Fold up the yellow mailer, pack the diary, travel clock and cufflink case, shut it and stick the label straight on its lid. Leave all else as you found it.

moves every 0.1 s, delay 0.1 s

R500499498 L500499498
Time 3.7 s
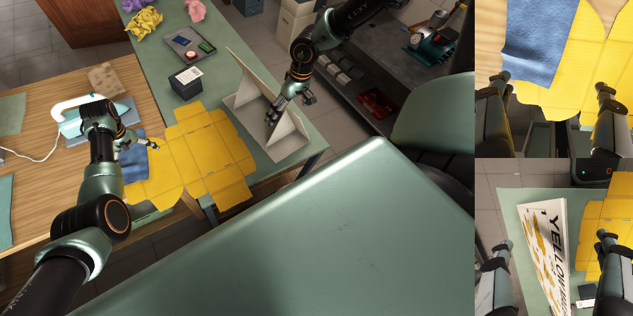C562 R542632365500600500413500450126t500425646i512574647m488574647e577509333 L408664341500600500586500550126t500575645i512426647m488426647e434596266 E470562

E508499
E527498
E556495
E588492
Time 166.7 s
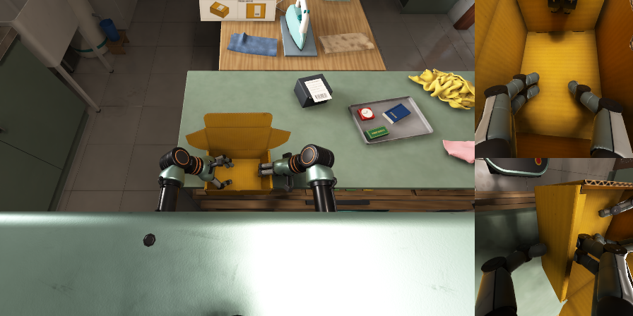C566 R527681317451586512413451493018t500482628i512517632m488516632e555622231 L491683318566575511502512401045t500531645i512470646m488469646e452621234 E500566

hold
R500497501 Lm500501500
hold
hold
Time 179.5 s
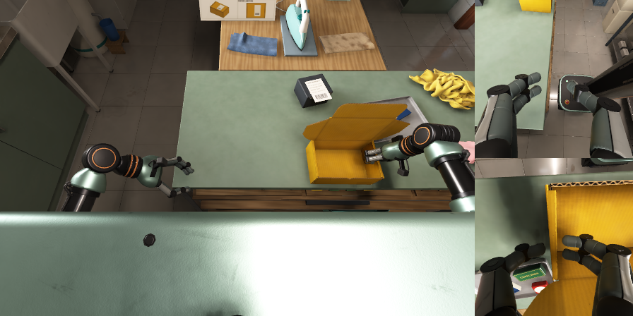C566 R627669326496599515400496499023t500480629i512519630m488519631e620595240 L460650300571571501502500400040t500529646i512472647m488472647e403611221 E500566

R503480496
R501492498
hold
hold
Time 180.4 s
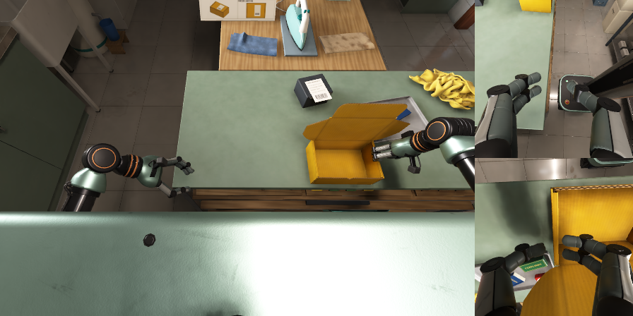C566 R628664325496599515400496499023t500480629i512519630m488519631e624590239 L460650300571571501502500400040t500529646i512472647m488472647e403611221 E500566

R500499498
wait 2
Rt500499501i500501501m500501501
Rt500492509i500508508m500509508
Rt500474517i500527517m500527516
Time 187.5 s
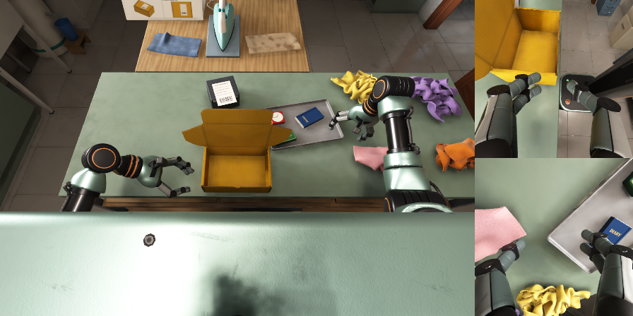C566 R596662354498600506419495559085t500447646i512550647m488550647e586609273 L460650300571571501502500400040t500529646i512472647m488472647e403611221 E500566

R460505535497520500500t500499500i500498500m500498500
R463504532498519500500t500500499
R468504528498517499500t500512499i500491499m500492499
R475503523499514499500t500503500i500501500m500501500
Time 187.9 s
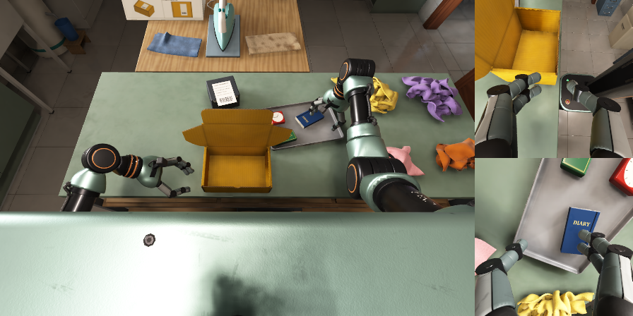C566 R579664369499600501440498580080t500450646i512546647m488546647e571602290 L460650300571571501502500400040t500529646i512472647m488472647e404611221 E500566

R480502518499511500500
R489501509500506500500t500496500i500505500
hold
hold
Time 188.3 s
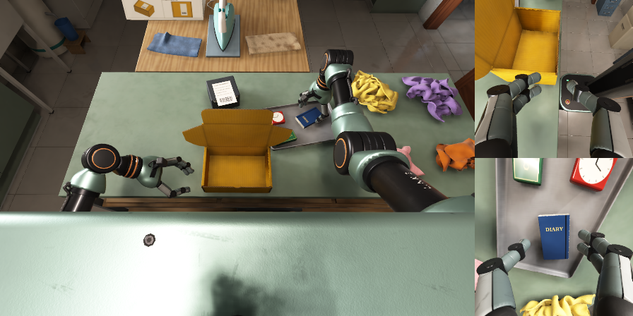C566 R572666375500600500451500587077t500452646i512546647m488546647e567597296 L460650300571570501502500400040t500529646i512472647m488472647e404611221 E500566

hold
hold
hold
R501499499
hold
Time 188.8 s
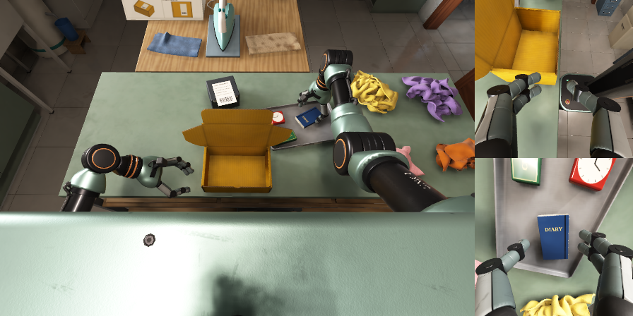C566 R572666375500600500451500587077t500452646i512547647m488547647e567597296 L460650300571570501502500400040t500529646i512472647m488472647e404611221 E500566

hold
hold
R501510498
R501521498
R500523499
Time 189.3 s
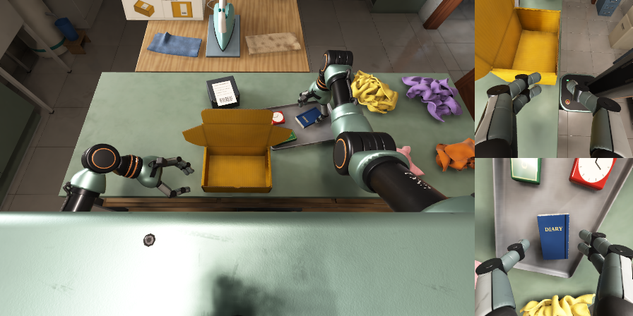C566 R572669375500600500451500587078t500452646i512547647m488547647e567596297 L460650300571570501502500400040t500529646i512472647m488472647e404611221 E500566

R500518500
R500513499
R500509498t500505500i500496500m500496500
R500504498i500495500
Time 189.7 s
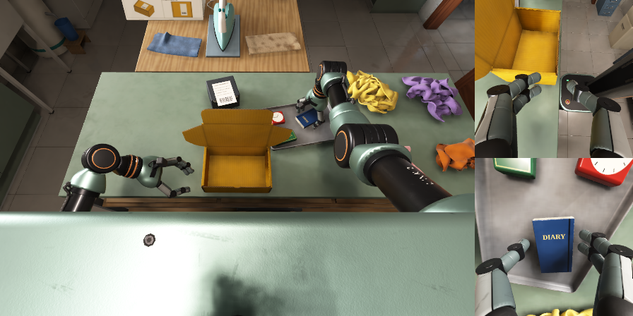C566 R572677375500600500451500587077t500452646i512547647m488547647e566593300 L460650300571570501502500400040t500529646i512472647m488472647e403611221 E500566

Rt500505500i500495500m500495500
Rt500504500i500495500m500495500
Rt500504500i500495500m500495500
Rt500504500i500495500m500495500
Rt500505500i500495500m500495500
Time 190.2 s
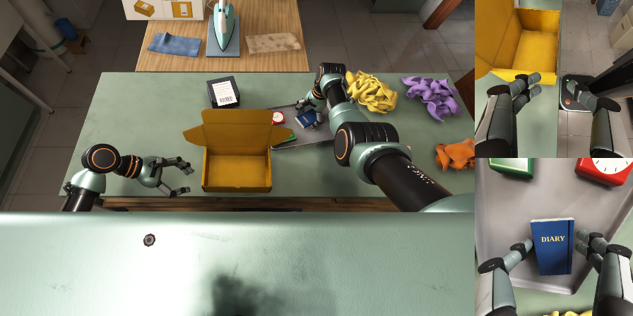C566 R572677376500600501451499587065t500459646i512541646m488541647e566593300 L460650300571570501502500400040t500529646i512472647m488472647e404611221 E500566

Rt500505500i500495500m500495500
Rt500505500i500495500m500495500
Rt500505500i500495500m500495500
Rt500505500i500495500m500495500
Rt500500499i500500501m500495500
Rt500507499i500495500
Rt500515497i500489498m500490498
Rt500522495i500485497m500485497
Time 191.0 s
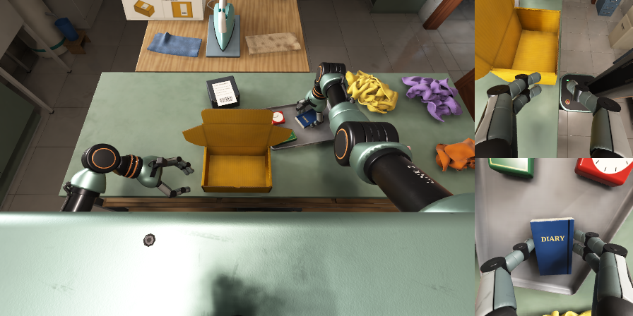C566 R572677376500600501451499587057t500462645i512536647m488536647e566593300 L460650300571570501502500400040t500529646i512472647m488472647e404611221 E500566

hold
R501500497t500521495i500484497m500484497
R501495497
R501488498
R500473499
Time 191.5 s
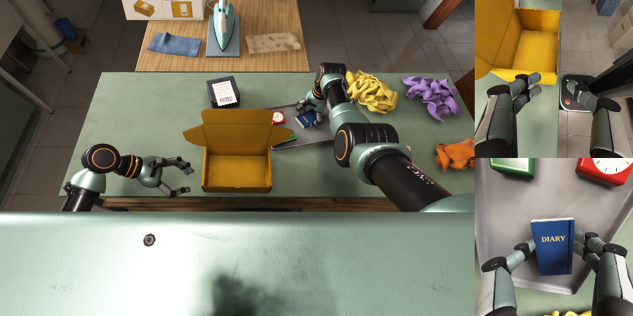C566 R572676375500600500451500587054t500464645i512535646m488536646e566595298 L460650300571570501502500400040t500529646i512472647m488472647e403611221 E500566

R499462496
R497467485
R494480472500501500500
R492485464500505500500
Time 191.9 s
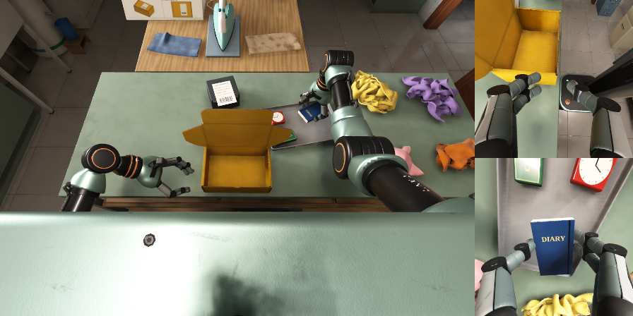C566 R571663371500600501451500587054t500464645i512536646m488536646e567604289 L460650300571570501502500400040t500529646i512472647m488472647e403611221 E500566

R490484460501509500500
R490484457502511501500
R489483452503514501500
R487482445503516501500
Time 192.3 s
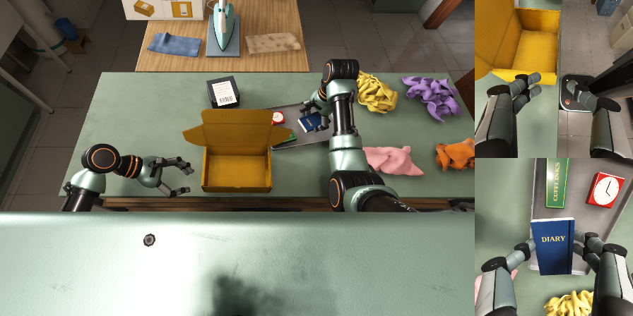C566 R567656354500600504464496593054t500464645i512536646m488536646e566615271 L460650300571570501502500400040t500529646i512472647m488472647e403611221 E500566

R484486441503516501500
R483492442503516501500
R483497447503515501500
R485500455502513501500
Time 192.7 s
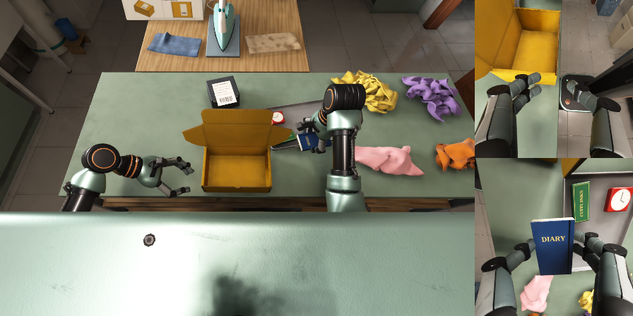C566 R560651330500600510487490599054t500464645i512535646m488536646e559622247 L460650300571570501502500400040t500529646i512472647m488472647e404611221 E500566

R488501466501510501500
R491502474501507501500
R496501485501504501500
hold
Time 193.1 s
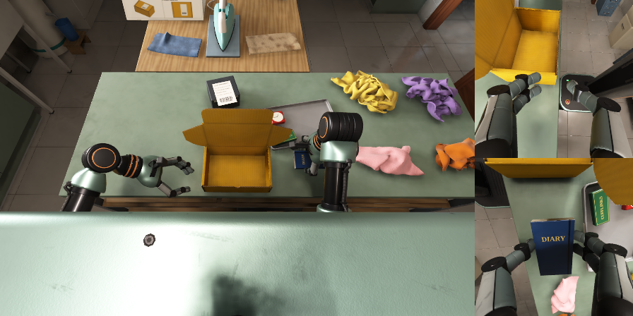C566 R555652316500599512501488599054t500464645i512535646m488536646e552622234 L460650300571570501502500400040t500529646i512472647m488472647e404611222 E500566

R500499499499500500500
hold
hold
hold
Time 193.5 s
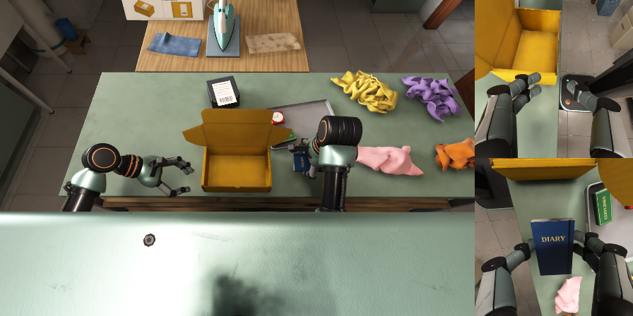C566 R555652316500599512502488599054t500464645i512535646m488536646e551622234 L460650300571570501502500400040t500529646i512472647m488472647e404611221 E500566

B500506500
B500516500
R499499499 B500529500
B500541500
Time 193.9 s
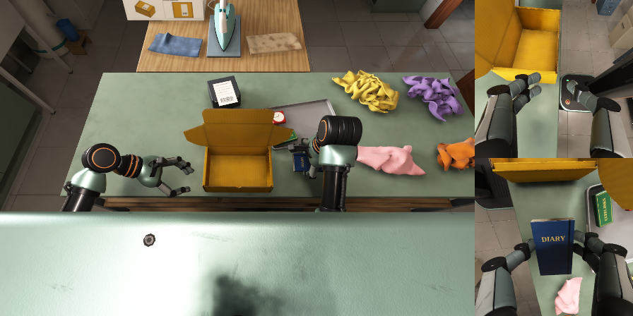C566 R554652316499599512502488599054t500464645i512535646m488536646e547622235 L459650300570571501502500400040t500529646i512472647m488472647e399611222 E500566

B500550500
B499558500
B499561500
B500562501
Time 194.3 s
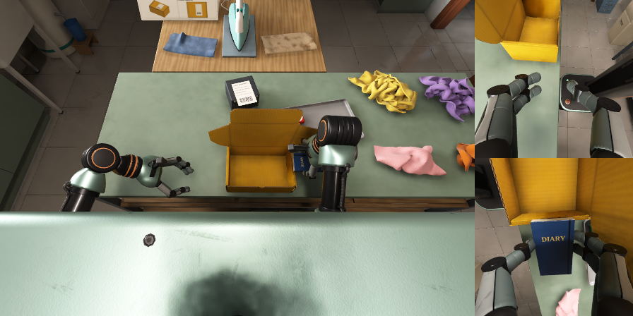C566 R555652316500599512502488599054t500464645i512535646m488536646e548622234 L460650300571570501502500400040t500529646i512472647m488472647e400611221 E500566

B500561501
B500559500
B500553500
B499544500
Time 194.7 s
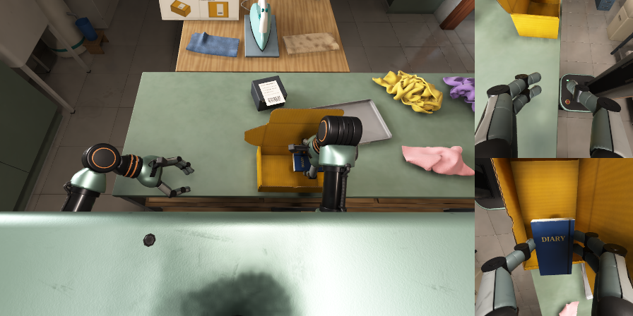C566 R555652316500599512501488599054t500464645i512535646m488536646e549622235 L460650300571570501502500400040t500529646i512472647m488472647e401611221 E500566

B499534500
B500523500
B500510500
hold
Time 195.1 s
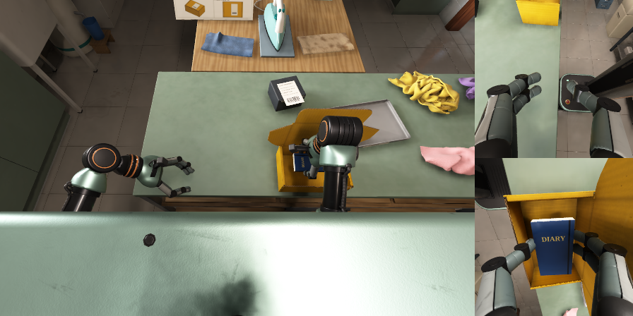C566 R556652316501599512501488599054t500464645i512535646m488536646e554622235 L461650300571570501502500400040t500529646i512472647m488472647e406612222 E500566

hold
hold
hold
hold
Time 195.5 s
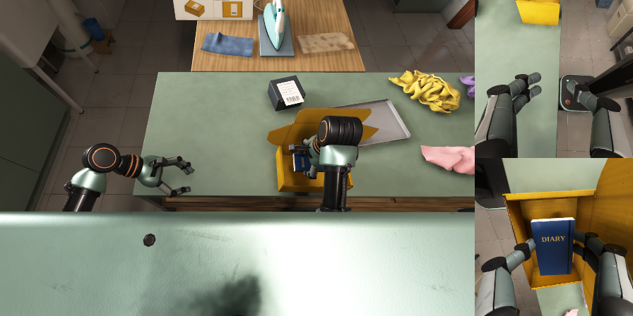C566 R555652316500599512502488599054t500464645i512535646m488536646e550622235 L460650300571571501502500400040t500529646i512472647m488472647e403611221 E500566

hold
hold
hold
R502515502494500500500
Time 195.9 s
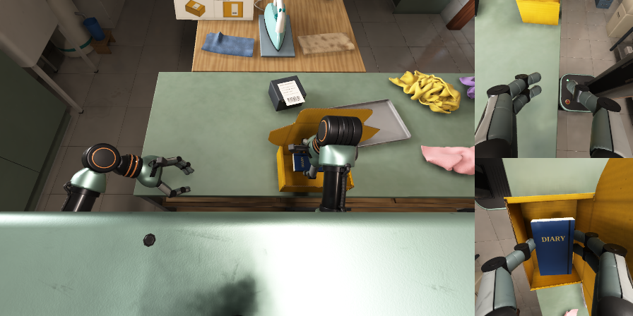C566 R555652316500599512502488599054t500464645i512535646m488536646e551622235 L460650300571570501502500400040t500529646i512472647m488472647e404611222 E500566

R501531505488500500500
R500538504491500501500
R500536501
R501532498
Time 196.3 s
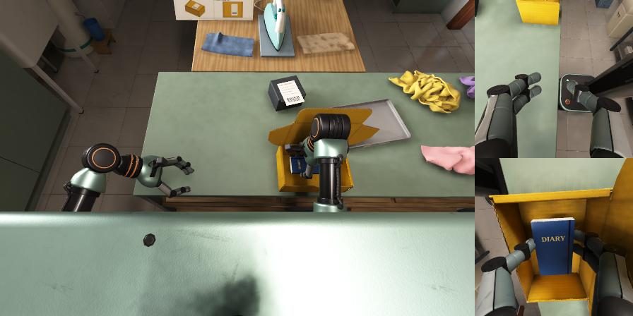C566 R555665317500600500501500600054t500464645i512536646m488536646e554622238 L460650300571570501502500400040t500529646i512472647m488472647e404611221 E500566

R500526497
R500520498
R500513499t500516497i500488498m500488498
R501506500t500505500i500496500m500496500
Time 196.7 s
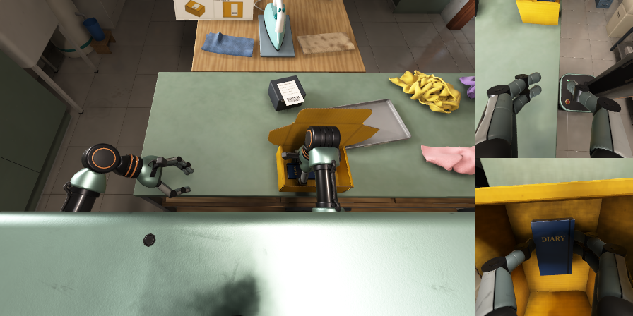C566 R555676317499600500501500600054t500464645i512536646m488536646e555622238 L460650300571570501502500400040t500529646i512472647m488472647e404611222 E500566

Rt500499500i500501500m500501500
R501500499t500498500i500502500m500503500
Rt500498500i500504500m500504500
Rt500497500i500505500m500505500
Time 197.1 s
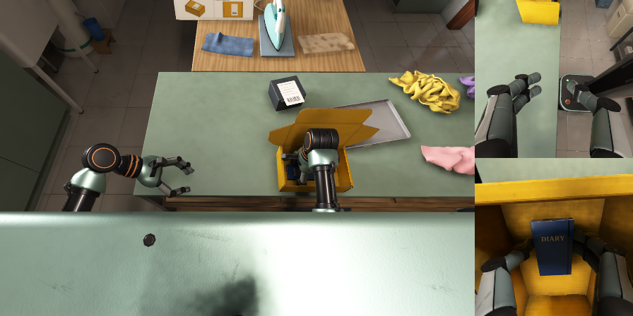C566 R555677317499600501501499600059t500461645i512537646m488537646e555622237 L460650300571570501502500400040t500529646i512472647m488472647e404611222 E500566

Rt500494500i500507500m500507500
Rt500493500i500507500m500507500
Rt500495500i500506500m500507500
Rt500499500i500505500
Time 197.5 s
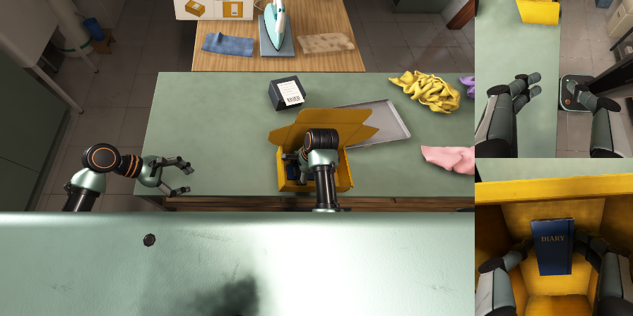C566 R555677317499600500501500600070t500456645i512543646m488543646e555622237 L460650300571570501502500400040t500529646i512472647m488472647e404611222 E500566

R500498499m500504501
R500491499m500502501
R500480499t500501500i500498500m500498500
R500468500i500497500m500496500
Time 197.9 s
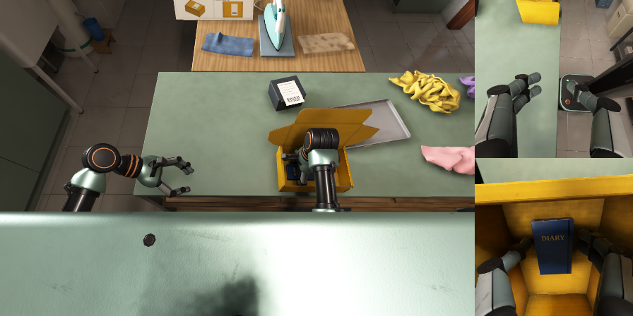C566 R555675317499600500501500600074t500455645i512546646m488547647e555622237 L460650300571570501502500400040t500529646i512472647m488472647e404611221 E500566

R502458499
R510456497504500500500
R519460495507500500500
R526473493508500500500
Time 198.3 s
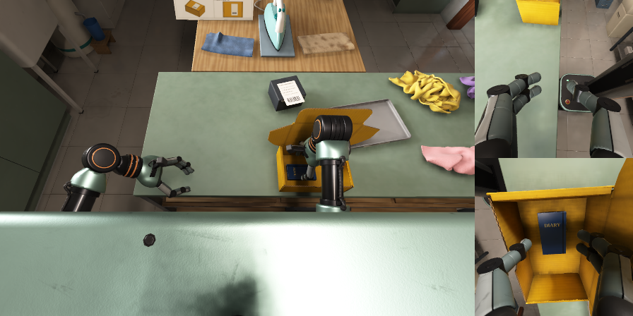C566 R558657317500600505502495600071t500456645i512544646m488544647e560622237 L460650300571570501502500400040t500529646i512472647m488472647e404611221 E500566

R527485495506500500500
R517494497503500500500
R506498499
hold
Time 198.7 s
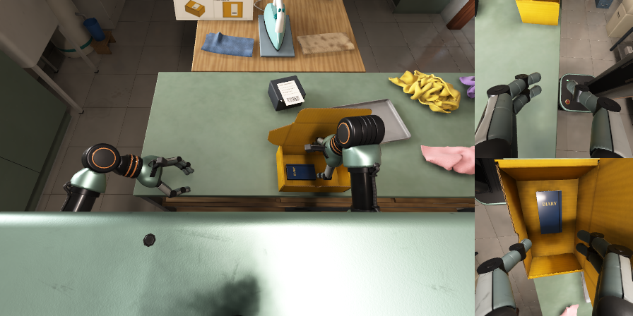C566 R566651316500599512501488599071t500456645i512544646m488543647e573621234 L460650300571571501502500400040t500529646i512472647m488472647e403611222 E500566

hold
hold
hold
B500496500
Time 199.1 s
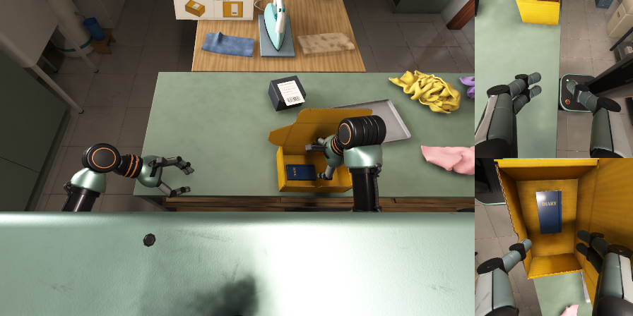C566 R567651315500599512501488599071t500456645i512544646m488543647e574621234 L460650300571570501502500400040t500529646i512472647m488472647e404611222 E500566

B501486500
B502471500
B503457500
B504447500
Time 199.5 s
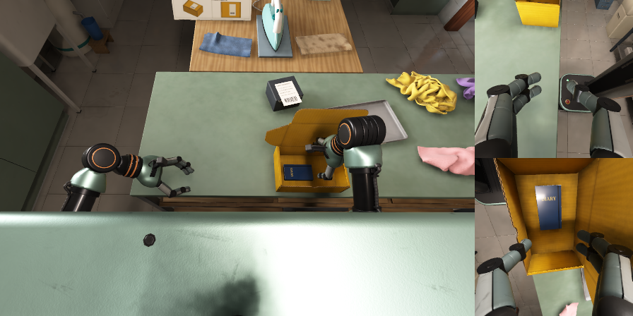C566 R568651316501599512501488599071t500456645i512544646m488543647e580621234 L462651300571570501502500400040t500529646i512472647m488472647e410612222 E500566

B504443500
B504444499
B503449499
B503460500
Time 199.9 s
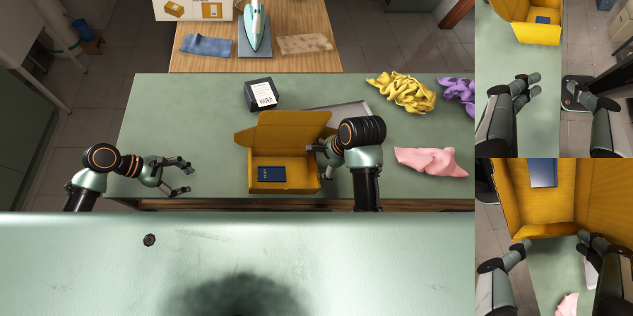C566 R566652315499599512501488599071t500456645i512544646m488543647e574621234 L460650300571571501502500400040t500529646i512472647m488472647e404611222 E500566

B502472500
B501487500
hold
hold
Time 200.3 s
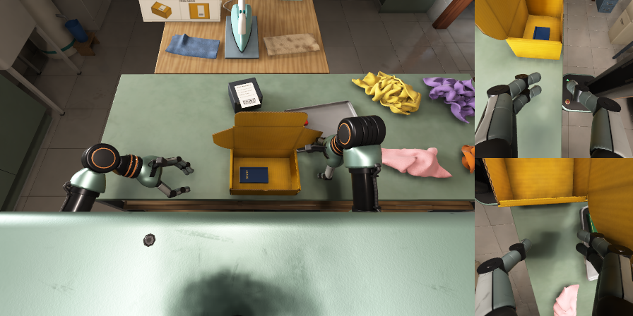C566 R565652315499599512501488599071t500456645i512544646m488543647e571621234 L459650300571571501502500400040t500529646i512472647m488472647e401611221 E500566

hold
hold
hold
hold
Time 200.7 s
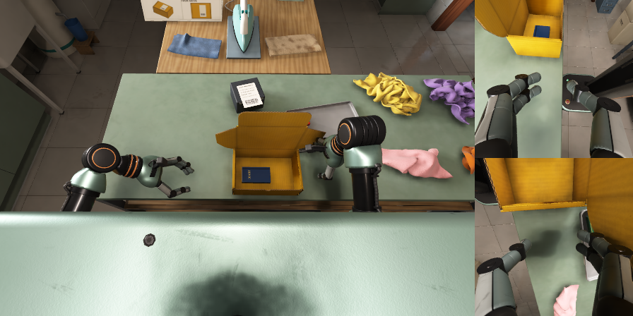C566 R567651315500599512501488599071t500456645i512544646m488543647e574621234 L460650300571570501502500400040t500529646i512472647m488472647e404611222 E500566

hold
hold
hold
R510498496500506501500t500498500i500501500m500502500
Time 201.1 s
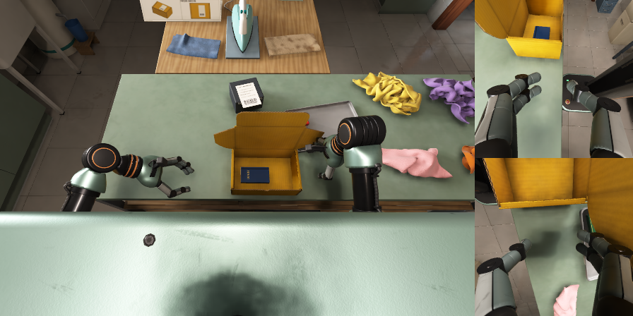C566 R566652315500599512501488599071t500456645i512544646m488543647e573621234 L460650300571570501502500400040t500529646i512472647m488472647e404611222 E500566

R522497496499513502500
R532498506498519502500
R537500520498524502500
R535503533498527503500
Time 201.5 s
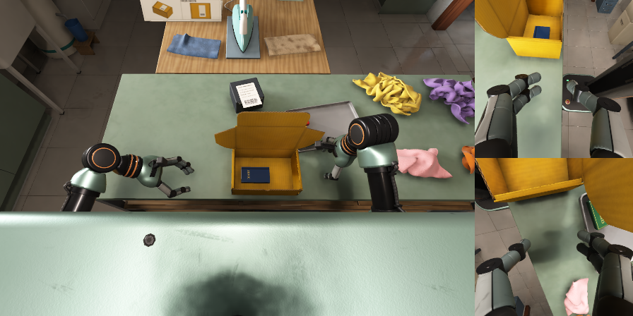C566 R577651317500599510524490597073t500454645i512544646m488545647e592615239 L460650300571570501502500400040t500529646i512472647m488472647e403611222 E500566

R529505542498529503500
R516507547498530502500
R501510551498530501500
R488512550498529501500
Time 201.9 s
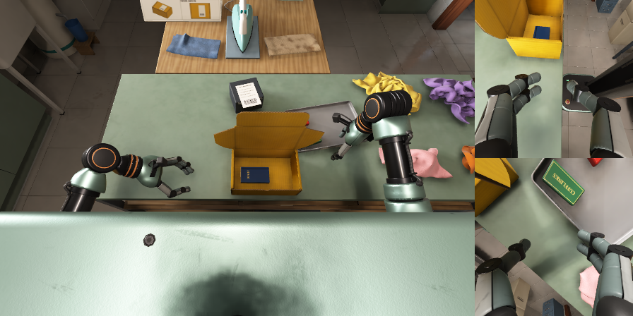C566 R587654336500600506564496577074t500454645i512544646m488545647e588614258 L460650300571571501502500400040t500529646i512472647m488472647e403611221 E500566

R480512548498529501500
R475512547498530500500
R473512543498529500500
R472512540499527500500
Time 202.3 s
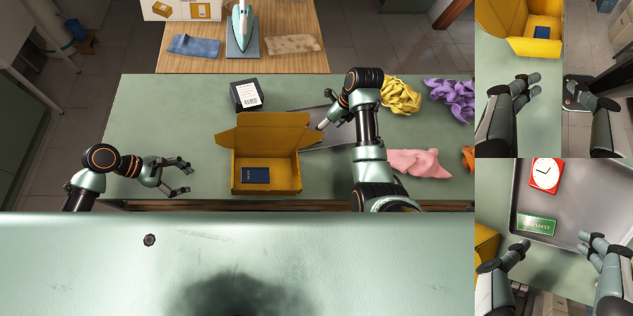C566 R579660357500600501591500542074t500454645i512544646m488545647e573609280 L460650300571571501502500400040t500529646i512472647m488472647e404611221 E500566

R474510534499523499500
R477508527500514499500
R482506521
R490503511
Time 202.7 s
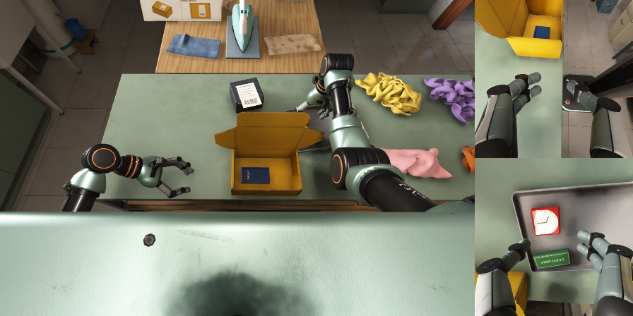C566 R568665371500600499599500515074t500454645i512544646m488545647e564600293 L460650300571570501502500400040t500529646i512472647m488472647e404611221 E500566

hold
hold
hold
R499510500500498500500i500499500
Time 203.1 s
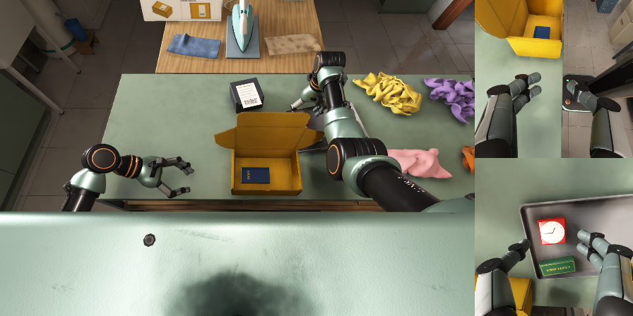C566 R567665373500600500599500515074t500454645i512544646m488545647e563600294 L460650300571570501502500400040t500529646i512472647m488472647e403611221 E500566

R498521501500497500500t500504500i500496500m500497500
R498523500t500502500i500499500m500498500
R500518499t500505500i500496500m500496500
R501513499t500499500i500501500m500499500
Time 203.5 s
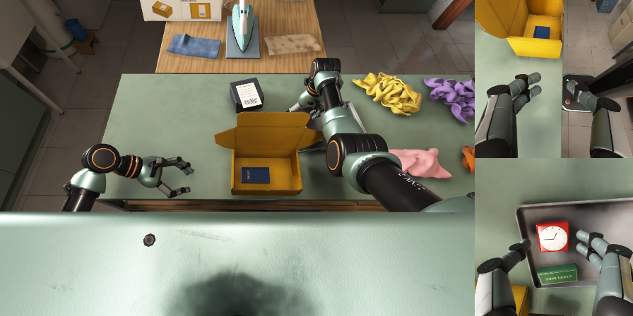C566 R566674374501600499598500518070t500456645i512542646m488543647e563597296 L460650300571570501502500400040t500529646i512472647m488472647e404611221 E500566

R501509499t500504500i500496500m500496500
R499504498i500498500m500498500
Rt500509499i500493500m500494500
Rt500515498i500489499m500488499
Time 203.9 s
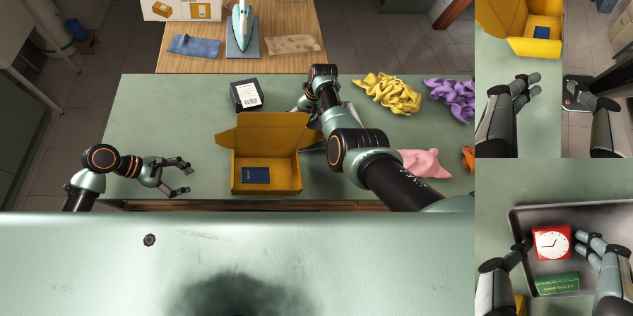C566 R566677374501600500598499518064t500459645i512540646m488542647e563596298 L460650300571570501502500400040t500529646i512472647m488472647e404611221 E500566

Rt500521496i500483498m500482498
R499501498t500519496i500484498m500482498
R499499498t500519496i500482497m500484498
R499495498t500519495
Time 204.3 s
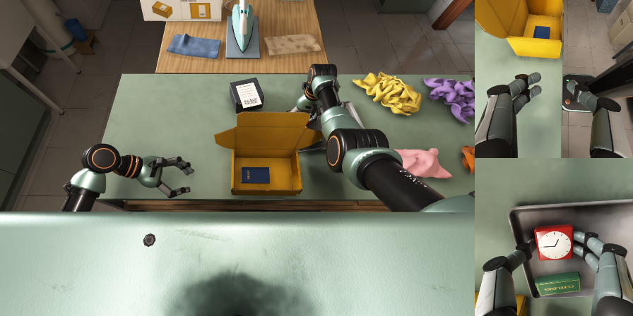C566 R566677374501600500598499518051t500467645i512535646m488535646e563596298 L460650300571570501502500400040t500529646i512472647m488472647e404611221 E500566

R500487498
R500472499m500485497
R502463497500498500500
R509469487501490500500
